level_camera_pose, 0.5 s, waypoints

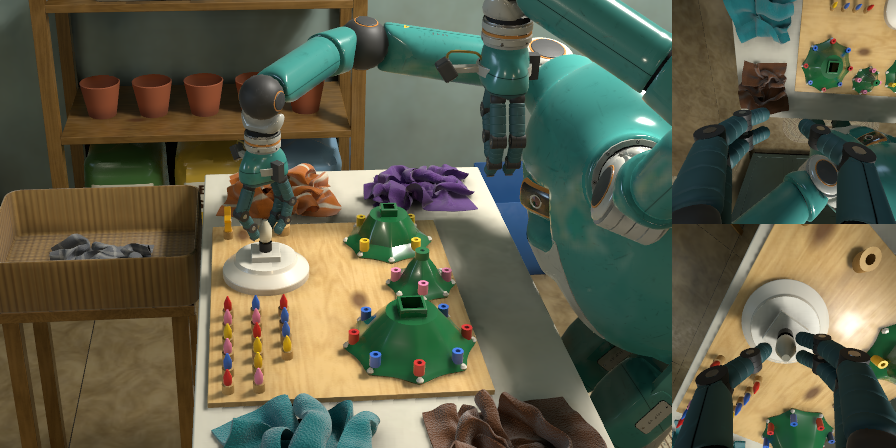R -113 852 1598, 0 100 0, 72 0 69, 26, tips 0 -22 146, 12 21 147, -12 21 147. L 204 544 1215, 0 100 0, -9 0 100, 31, tips 0 25 145, 12 -24 147, -12 -23 146. Base. Camera 1714, 0 47 88, 100 -1 0
R472713649500600500572500569026t500500500i500500500m500500500 L551636554500600500491500600031t500500500i500500500m500500500 B500500500

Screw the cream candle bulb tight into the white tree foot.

R472713649500600500572500569014t500508500i500493500m500494500 L551636554500600500491500600032
